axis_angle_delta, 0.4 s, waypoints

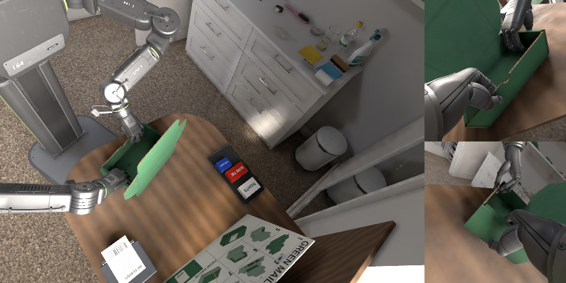R 513 -114 22, 0 11 -99, -4 99 11, 7, tips 13 31 102, 18 50 104, 4 51 103, -10 52 101, -23 54 92. L 445 35 50, 1 0 -100, -98 18 -1, 0, tips 14 -34 104, 18 -44 106, 4 -42 103, -11 -38 102, -23 -39 92. Base. Camera 797 -266 888, -11 51 -86, 81 54 22

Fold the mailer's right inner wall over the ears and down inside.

right position: 0.1 0.2 -0.1; rotation: 0.96 0.26 0.07 0.3; gripper: 0.0; thumb: 0.3 2.5 -1.2; index: -0.1 -1.6 -0.6; middle: 0.0 -0.6 -0.1; ring: 0.0 -0.5 -0.1; little: -0.1 -0.2 0.0
left position: 0.0 0.1 -0.8; rotation: 0.49 0.85 0.18 0.6; thumb: 0.3 -3.1 -1.7; index: -0.2 2.0 -1.0; middle: 0.0 0.6 -0.3; ring: 0.1 0.3 -0.2; little: 0.0 0.0 0.0
base: 0.0 0.0 0.0
